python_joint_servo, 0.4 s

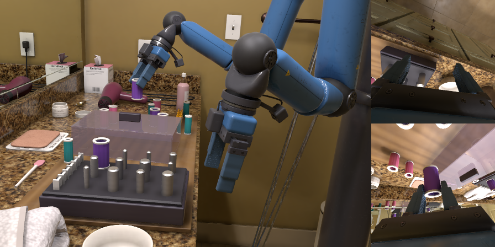R joints -6 7 112 19 -88 -29, 556 -89 176, 45 38 -81, -65 76 0, 35. L joints 44 -12 127 6 -106 -30, 314 409 114, 19 4 -98, -20 98 0, 94. Torso joints 795. Base. Camera 356 1045 399, 4 -96 -29, -100 -6 6
right.servo_j([-0.112, 0.127, 1.950, 0.332, -1.535, -0.511])
right.gripper.move(0.035)
left.servo_j([0.771, -0.202, 2.223, 0.112, -1.853, -0.530])
left.gripper.move(0.094)
torso.move(0.795)
base.move(0.000, 0.000, 0.000)

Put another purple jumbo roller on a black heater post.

right.servo_j([-0.316, 0.175, 1.910, 0.330, -1.546, -0.515])
right.gripper.move(0.027)
